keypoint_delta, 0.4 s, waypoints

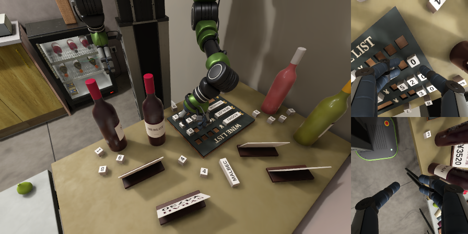R -281 344 623, 12 95 -30, 38 -33 -87, 37, tips 0 -28 146, 12 26 146, -12 26 146. L 71 493 436, 0 100 1, -100 -1 4, 36, tips 0 27 145, 12 -26 146, -12 -26 146. Base. Camera 1389, 0 72 70, 100 1 0

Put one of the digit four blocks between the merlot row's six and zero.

R500500499498502505502499497t500500500i500501501m500501501 L518512386515499453487499544t500500500i500500500m500500500 B500500500
